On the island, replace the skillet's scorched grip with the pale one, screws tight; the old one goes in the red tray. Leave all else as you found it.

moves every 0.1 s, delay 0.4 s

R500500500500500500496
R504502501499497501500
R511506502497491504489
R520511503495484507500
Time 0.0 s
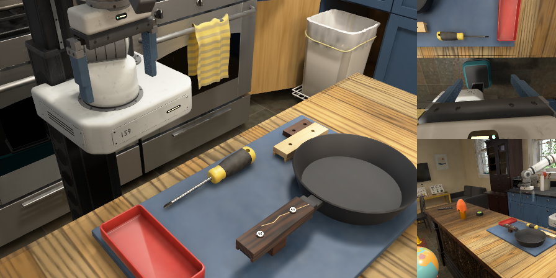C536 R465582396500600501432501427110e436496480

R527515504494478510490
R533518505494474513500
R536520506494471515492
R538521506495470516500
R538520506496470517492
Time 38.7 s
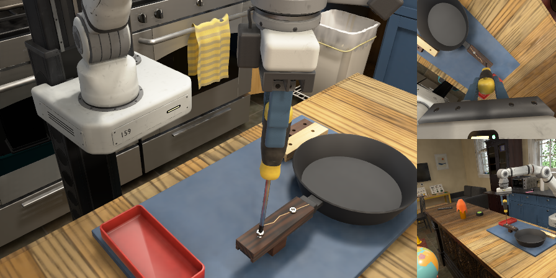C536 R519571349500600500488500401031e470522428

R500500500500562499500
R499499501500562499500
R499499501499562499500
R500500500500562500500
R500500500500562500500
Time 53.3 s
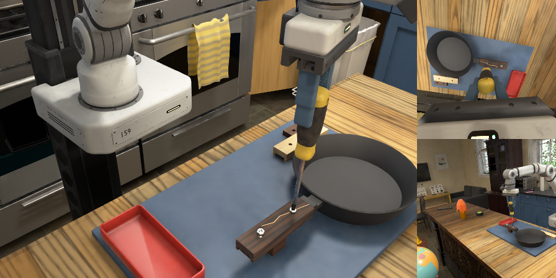C536 R531572361500600500456500410031e474519434

R500502501500438500500
R501502500500438501500
R500502500500437501500
R500502500500437500500
R499502500500438500500
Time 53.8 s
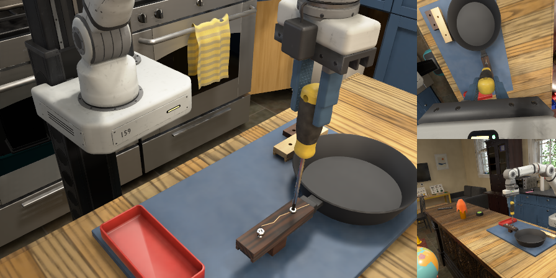C536 R531572362500600500561500421031e474519434

R500502500500442501500
R500502500500462501500
R500502500500485500500
hold
hold
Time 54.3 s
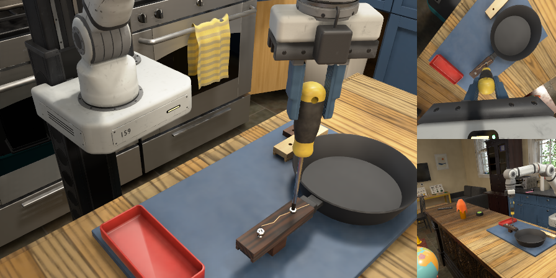C536 R531572362500600500598500519031e474519435

R500500500
R500498500500504500500
R500498500500524500500
R501498500500547500500
R501499499500560500500
R500499499500562500500
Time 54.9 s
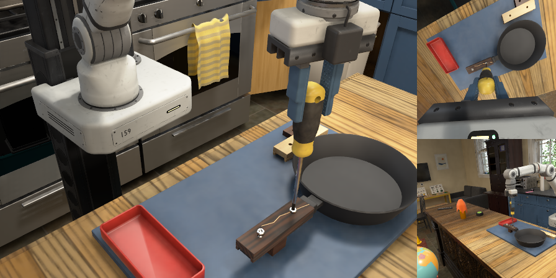C536 R531572362500600500591500541031e474519435

R500500500500562500500
R500500500500562499500
R500500500500562499500
R499499499500562500500
R500499499500562500500
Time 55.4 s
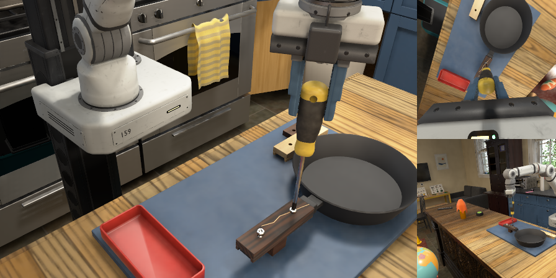C536 R532572361500600500594500465031e474519434

R500500500500562500500
R499500500500562500500
R499500500500562499500
R499499500500562499500
R499499500500562500500
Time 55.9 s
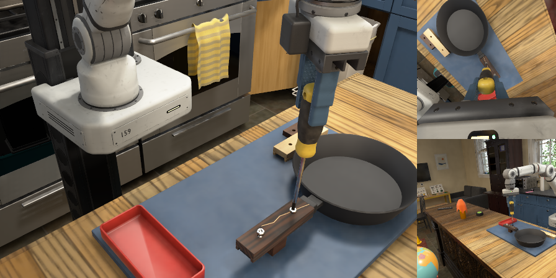C536 R532572361500600500510500401031e474519434

R499500500500562500500
R499500500500562500500
R499499501500562499500
R500499501499562499500
R500499501499562500500
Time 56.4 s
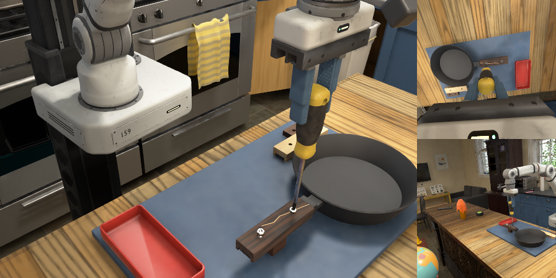C536 R531572361500600500416500446031e474519434

R500499501500562500500
R500500501500562499500
R499500501500558499500
R500501501500537499500
R500503500500511500500
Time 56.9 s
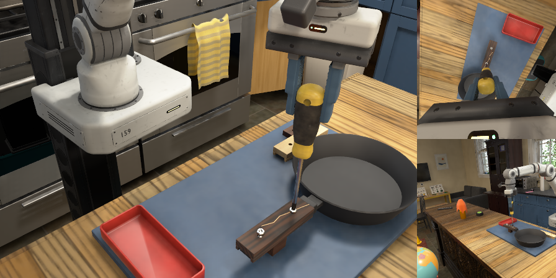C536 R531572361500600500414500552031e474519434

R500503499500478500500
R500502499500453500500
R500502499500440501500
R501502499500437501500
R501502499500437500500
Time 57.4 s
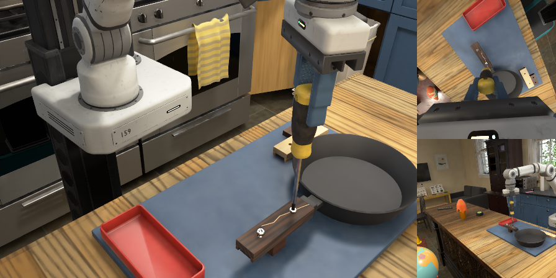C536 R531572362500600500473500596031e474519435

R500502499500437500500
R501502499500437500500
R501502499500436500500
R501502499500436501500
R501502500500437500500
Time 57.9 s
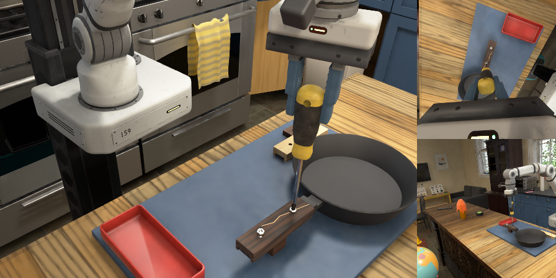C536 R531572361500600500405500533031e474519434

R501502500500437500500
R501502500500437500500
R501502500500437500500
R501502501500437500500
R501502501500436500500
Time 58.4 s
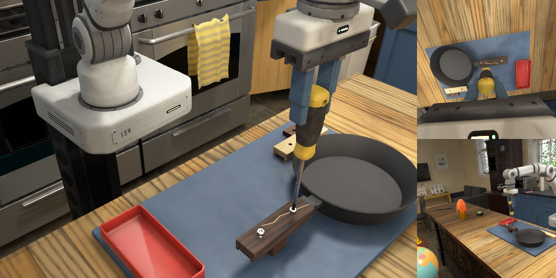C536 R531572361500600500429500430031e474519434

R501502501500436500500
R500502501500437500500
R500502501500437500500
R500502500500437500500
R500502500500437501500
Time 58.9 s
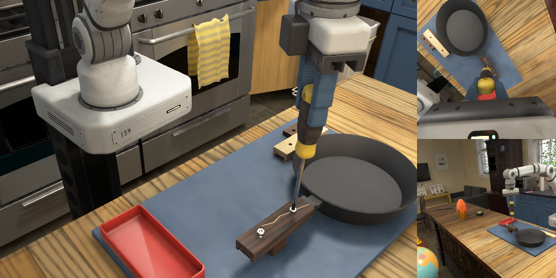C536 R532572361500600500531500405031e474519434

R500502500500437501500
R500502500500440500500
R499502500500461500500
R500502500500484500500
hold
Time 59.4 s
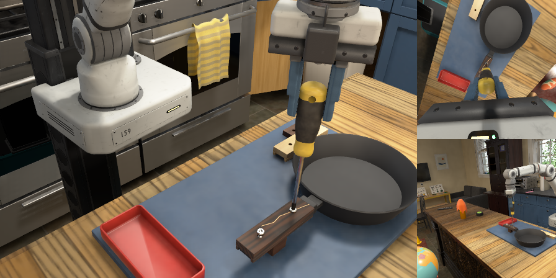C536 R531572362500600500599500486031e474519435

hold
R500500499
R500498499500503500500
R500498499500524500500
R500498500500547499500
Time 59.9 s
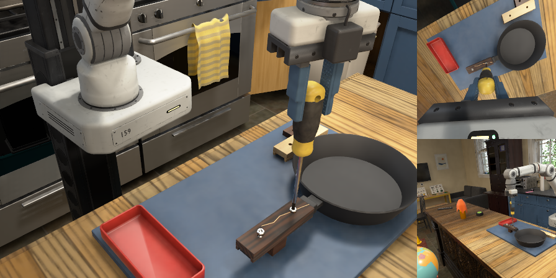C536 R531572362500600500591500541031e474519435

R500499500499559499500
R500499500499562500500
R501500500500562500500
R500500499500562499500
R499500499500562499500
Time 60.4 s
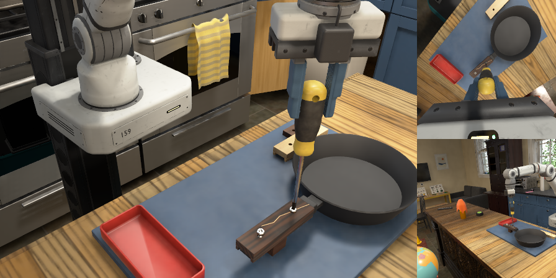C536 R531572362500600500600500498031e474519434

R500499499500562499500
R500499500500562500500
R500500500500562500500
R499500500500562500500
R499500500500562499500
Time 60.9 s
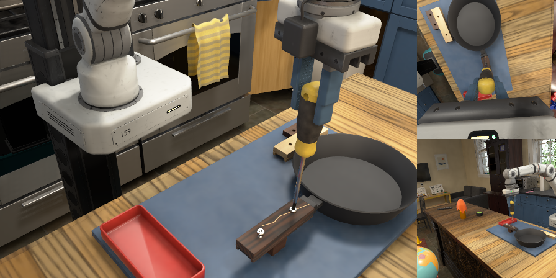C536 R531572361500600500543500410031e474519434

R499500500500562499500
R499499500500562499500
R499499500500562499500
R499499500500562499500
R499500501500562500500
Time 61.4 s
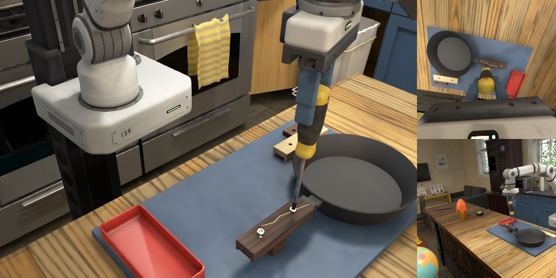C536 R531572361500600500438500421031e474519434

R500500501500562500500
R500500501500562499500
R500499501500562499500
R500499501500562499500
R500500500500558500500
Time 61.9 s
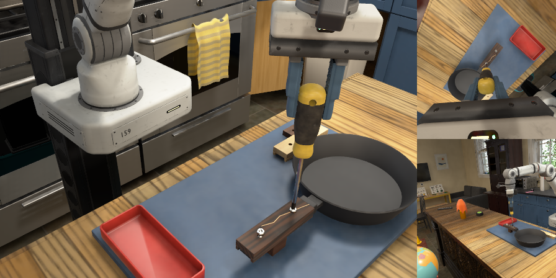C536 R531572361500600500402500520031e474519434

R500502500500538500500
R500503500500511500500
R500503500499478500500
R500503500500453500500
R500502499500440500500
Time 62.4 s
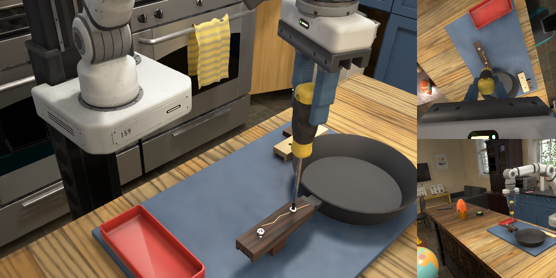C536 R531572361500600500470500595031e474519434

R500502499500437500500
R501502499500437501500
R501502499500437501500
R501502499500436501500
R500502499500436500500
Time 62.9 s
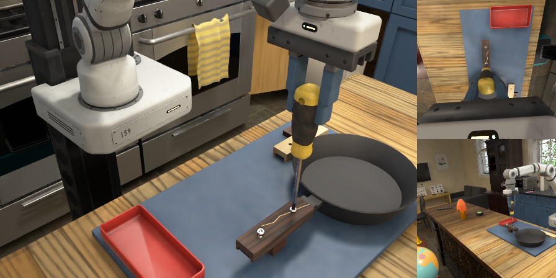C536 R531572361500600500421500562031e474519435

R501502499500437500500
R501502499500437501500
R501502500500437501500
R501502500500437500500
R500502500500437500500
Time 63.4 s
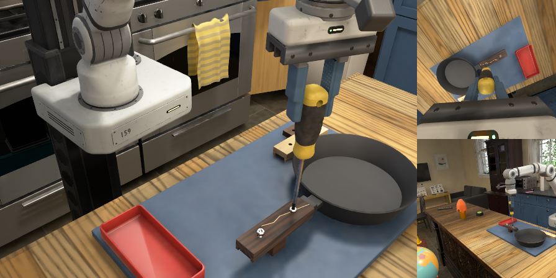C536 R531572361500600500410500457031e474519434

R501502500500436500500
R501502501500436501500
R501502501500437501500
R500502501500437500500
R499502500500437500500
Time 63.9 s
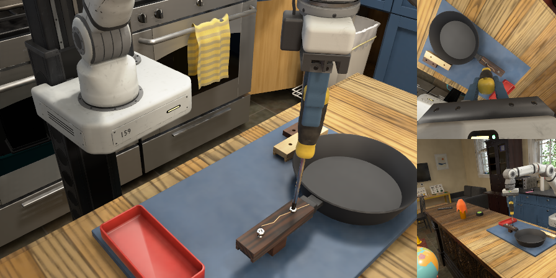C536 R531572361500600500498500400031e474519434

R499502500500437500500
R500502500500437501500
R500502500500436501500
R500502500500440500500
R499502500500461500500
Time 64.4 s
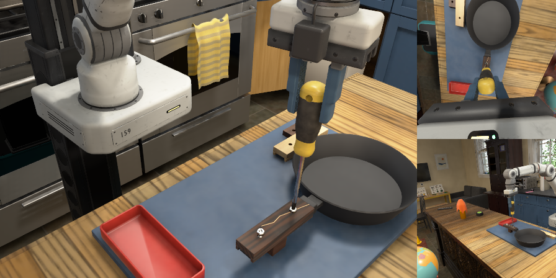C536 R531572362500600500589500454031e474519435

hold
hold
R500502500500499500500
hold
R500500500
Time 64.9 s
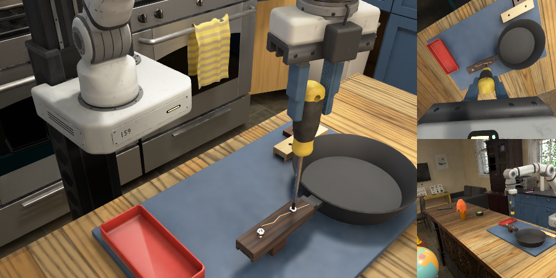C536 R531572362500600500592500540031e474519435

R501498499500503500500
R501498499500524500500
R500498500500547500500
R500499500499559499500
R500499500500562499500
R500499500500562500500
R500500499500562500500
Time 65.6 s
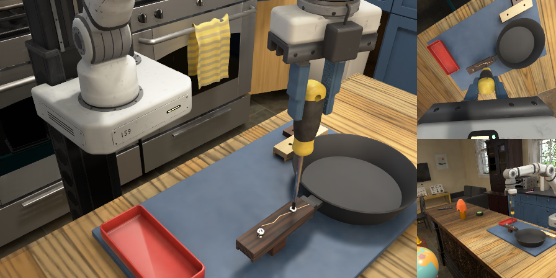C536 R531572362500600500596500529031e474519434

R500500499500562500500
R500499500500562500500
R500500499500562500500
R500500500500562499500
R499500500500562499500
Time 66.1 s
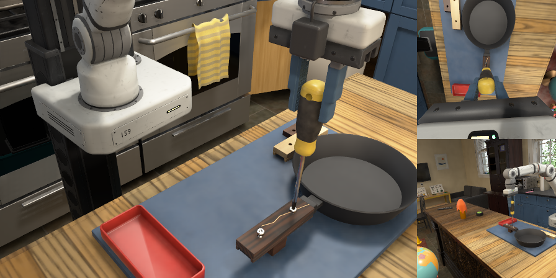C536 R532571361500600500570500429031e474519434

R499499500500562499500
R499500500500562500500
R499500500500562500500
R499499500500562499500
R499499500500562499500
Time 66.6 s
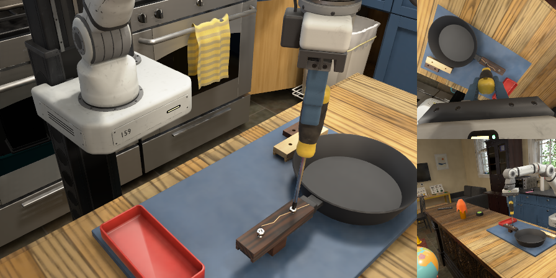C536 R532571361500600500467500406031e474519434

R499499501500562499500
R500500501500562500500
R500499501500562500500
R500500501500562500500
R499499501500562499500
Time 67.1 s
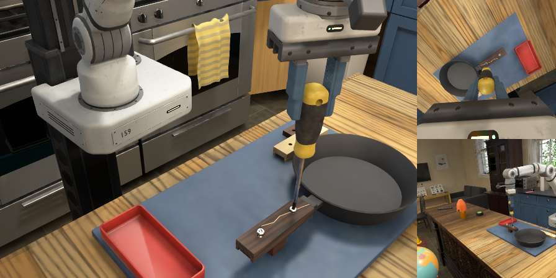C536 R531571361500600500401500487031e474519434

R499500501499558499500
R500501501500538500500
R500503500500511500500
R500503499500478500500
R500503499500453500500
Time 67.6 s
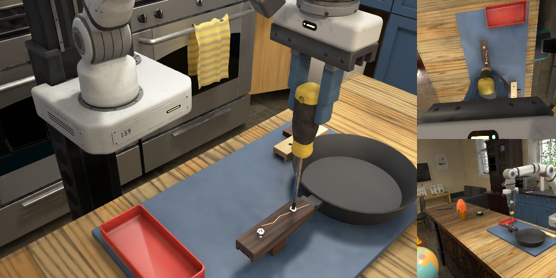C536 R531571361500600500444500583031e474519434

R501502499500440501500
R501502499500437501500
R500502499500437500500
R500502499500437500500
R501502499500437500500
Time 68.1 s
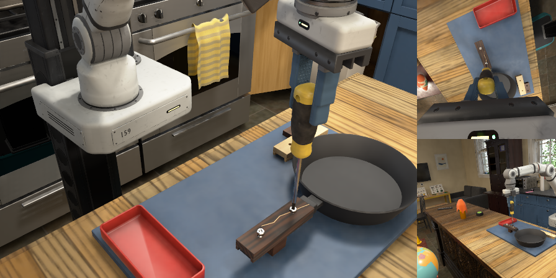C536 R531572362500600500445500584031e474519435

R501502499500437501500
R501502500500437501500
R501502500500436500500
R501502500500436500500
R501502500500437501500
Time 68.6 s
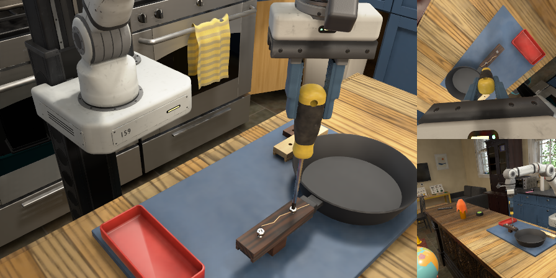C536 R531572361500600500401500489031e474519434

R501502500500437501500
R501502500500437500500
R500502500500437500500
R500502500500437500500
R500502501500437501500
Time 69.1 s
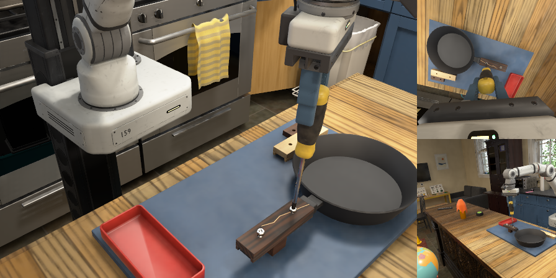C536 R531572361500600500466500406031e474519434

R500502500500437501500
R500502500500436501500
R500502500500436500500
R499502500500437500500
R499502500500441500500
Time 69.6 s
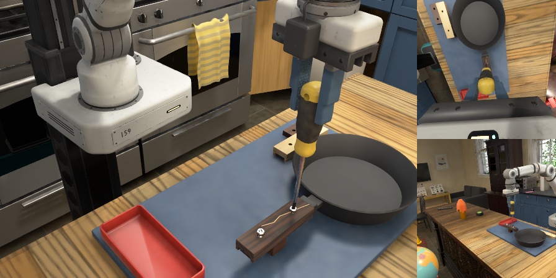C536 R532572362500600500569500428031e474519434

R500502500500462500500
R500502500500484500500
hold
hold
R501500500
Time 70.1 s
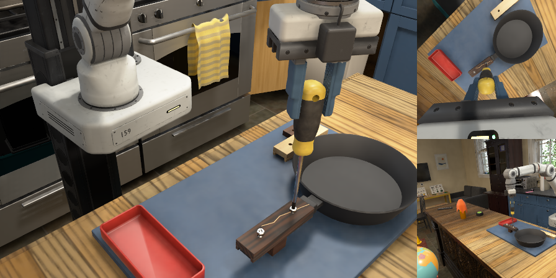C536 R531572362500600500596500528031e474519435

R501499500500504500500
R501498500500524500500
R500498500500547499500
R500498499500559499500
R500499499500562499500
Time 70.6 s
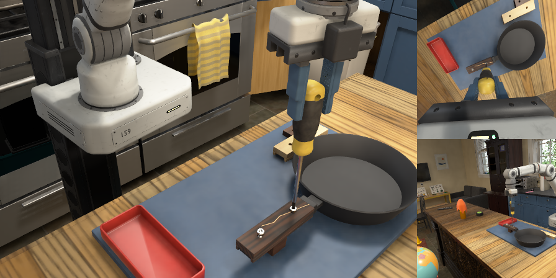C536 R531572362500600500591500541031e474519435

R500500499500562500500
R500500500500562500500
R500500500500562500500
R500499500500562500500
R500499500500562500500
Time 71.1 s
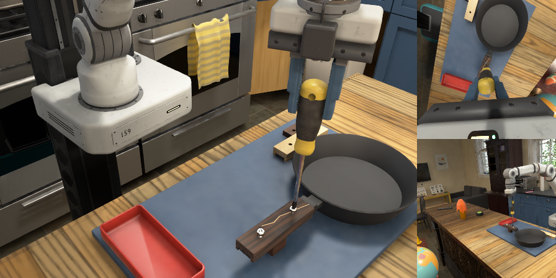C536 R532571362500600500589500455031e474519434

R500500500500562499500
R499500500500562499500
R499500500500562499500
R499500499500562500500
R499499500500562500500
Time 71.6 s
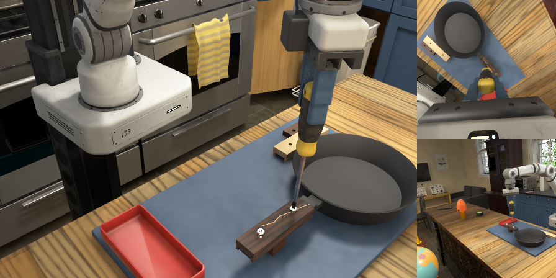C536 R532571361500600500500500400031e474519434

R499499500500562499500
R499499501500562499500
R499500501500562499500
R500500501500562500500
R500499501500562500500
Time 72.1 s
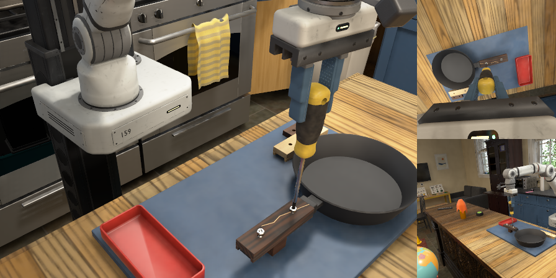C536 R531571361500600500410500456031e474519434

R500499500500562499500
R499500501500562499500
R499500501500558499500
R500501501500537500500
R501503500500511500500
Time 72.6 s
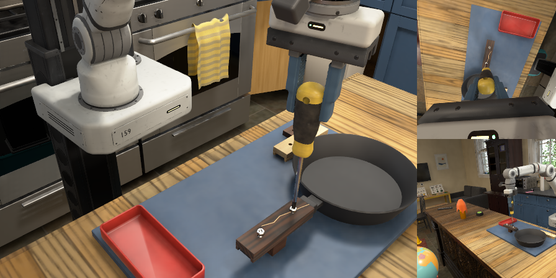C536 R531571361500600500420500561031e474519434

R500503500500478500500
R500503499500453500500
R501503499500440501500
R501503499500437501500
R501503499500437500500
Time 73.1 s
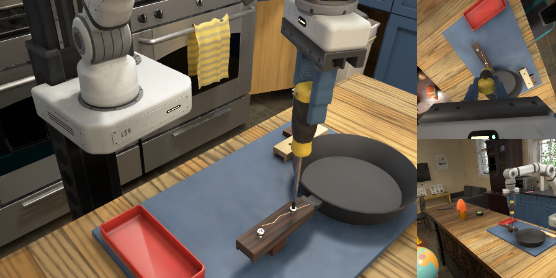C536 R531571362500600500470500596031e474519435

R500503499501437500500
R501503499501436501500
R501503499500436501500
R501503500500437500500
R501503500500437500500
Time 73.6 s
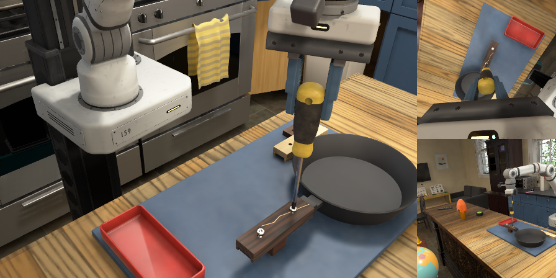C536 R531571361500600500403500522031e474519435

R501503500500437501500
R501503500500436501500
R501503500500436500500
R501503500501437500500
R501503500500437501500
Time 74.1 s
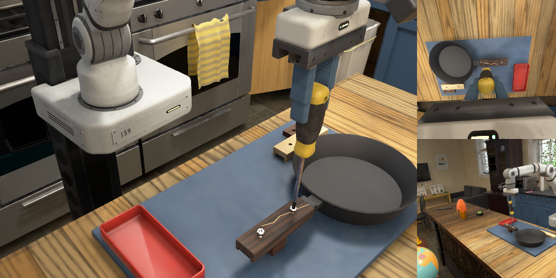C536 R531571361500600500437500422031e474519434

R501503500500437501500
R500503501500437500500
R500503500500437500500
R500503500500436500500
R500503500500436501500
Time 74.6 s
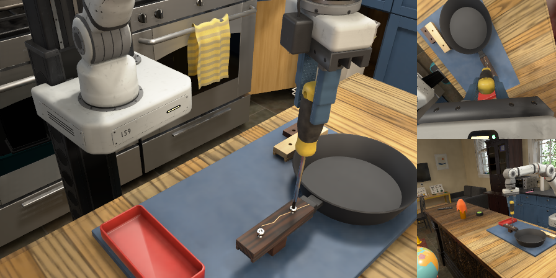C536 R532571362500600500542500409031e474519434

R500503500500437501500
R499503500500441500500
R499503500500461500500
R500503499
hold
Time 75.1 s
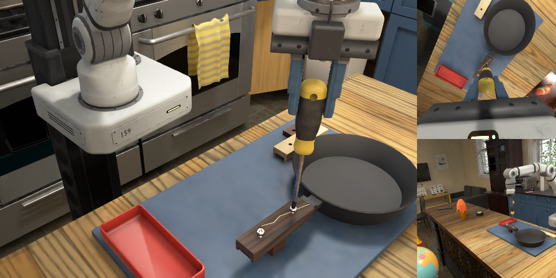C536 R531571362500600500600500497031e474519435

hold
R500501500500499500500
R500498500500503500500
R501498499500523500500
R501498499500546500500
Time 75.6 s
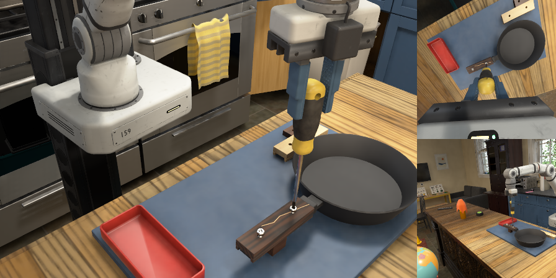C536 R531571362500600500592500540031e474519435

R500499500500559500500
R500500500500562499500
R500500500500562499500
R500499500500562500500
R500499499500562500500
R500500500500562500500
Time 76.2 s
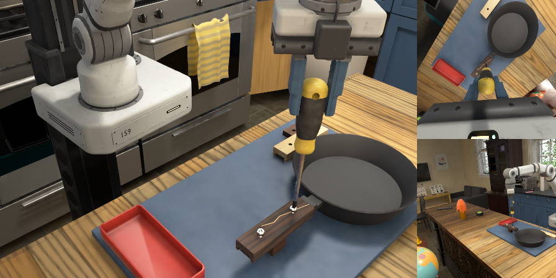C536 R532571362500600500599500487031e474519434

R499500500500562499500
R499500500500562499500
R499499499500562500500
R499499499500562500500
R499500500500562500500
